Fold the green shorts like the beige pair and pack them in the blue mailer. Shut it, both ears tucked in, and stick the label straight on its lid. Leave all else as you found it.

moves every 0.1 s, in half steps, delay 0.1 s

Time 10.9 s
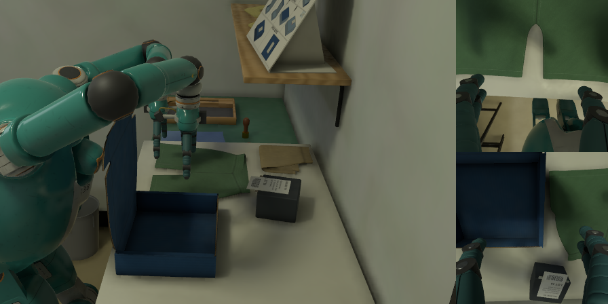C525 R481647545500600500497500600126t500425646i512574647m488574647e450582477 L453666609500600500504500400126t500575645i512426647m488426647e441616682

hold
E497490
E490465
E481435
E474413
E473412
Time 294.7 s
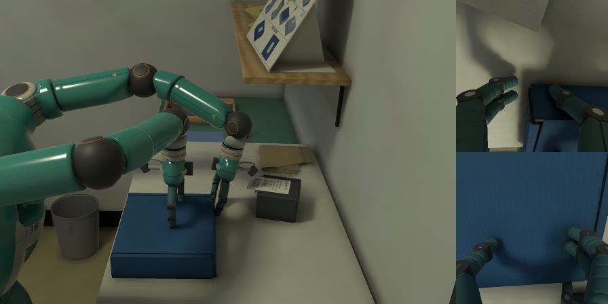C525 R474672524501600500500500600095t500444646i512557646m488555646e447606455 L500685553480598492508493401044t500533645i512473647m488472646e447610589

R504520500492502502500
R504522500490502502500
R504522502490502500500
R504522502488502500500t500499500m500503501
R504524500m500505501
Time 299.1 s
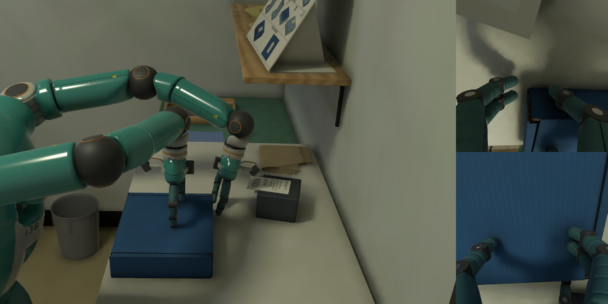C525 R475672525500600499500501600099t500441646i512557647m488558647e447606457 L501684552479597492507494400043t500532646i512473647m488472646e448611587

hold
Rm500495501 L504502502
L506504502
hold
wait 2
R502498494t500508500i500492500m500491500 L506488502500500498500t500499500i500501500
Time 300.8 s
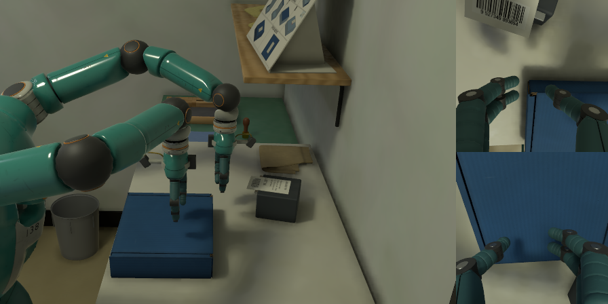C525 R477661508502600501500499600050t500462646i512530647m488529647e443600440 L502667553500600491504491400037t500528645i512474647m488474647e441595597

R519496408514498496500t500503499i500494499m500495499 L488470508492502482500
R519498408514498496500t500504500i500499500m500499500e461508410 L488474510494502484500
R519498410514498496500t500505499i500498499m500498499 L488480510494502484500
R519500412514498498500t500507499i500496499m500497499 L488482508492504486500
R517500420514498498500t500501500i500499500m500501500 L488484508492504488500
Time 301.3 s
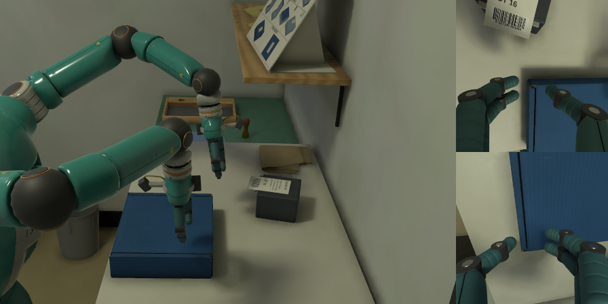C525 R483659481507598516497484599038t500470645i512526646m488525646e432604411 L499658555519597483499483401037t500528645i512474647m488474647e430588611

R512502450508498498500t500501500i500502500 L492492504496502492500
Ri500503501
hold
Rm500501500
hold
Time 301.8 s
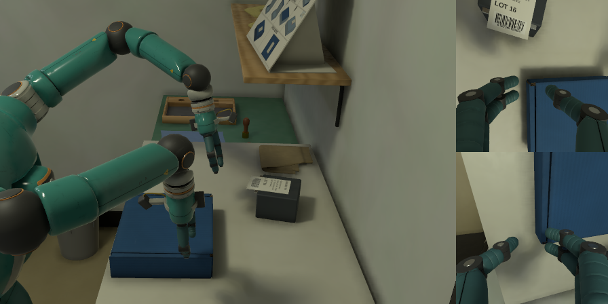C525 R485659472508597522496479598037t500472645i512526647m488526647e428605406 L498656556523595481497481402037t500528645i512474647m488474647e428587614

hold
L498500500
L498500498
L498500498
hold
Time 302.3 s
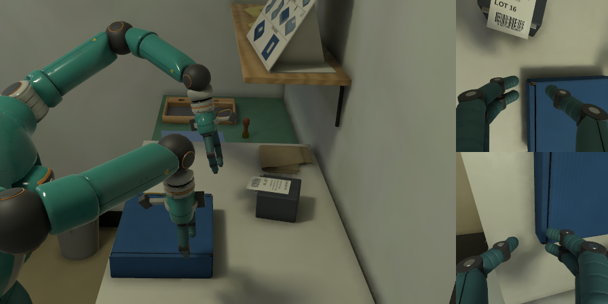C525 R485659472508597521496479598037t500472645i512527647m488526647e428605406 L497656556523595481497481402037t500528645i512474647m488474647e428587614

hold
hold
L500502498498500500500e500498498
L498506490492500500500e498496500
L496508476486502500500
L494506464480504498500
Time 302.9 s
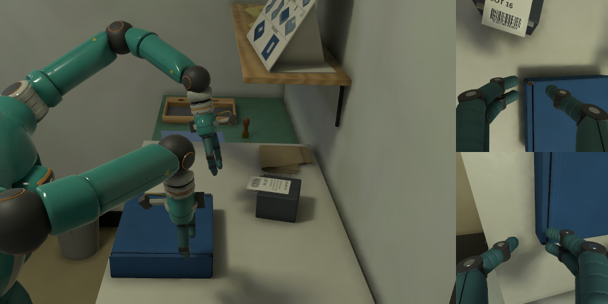C525 R485658472508597521496479598037t500472645i512527647m488526647e428604406 L497656553523594475496475403037t500528645i512474647m488474647e428587614

L490518456472504500500e504518512
L491510448466502498500e500516516
L491504444460500498500e500518516
L493500442454496496500e498524520
L497492444452492494500e498524520
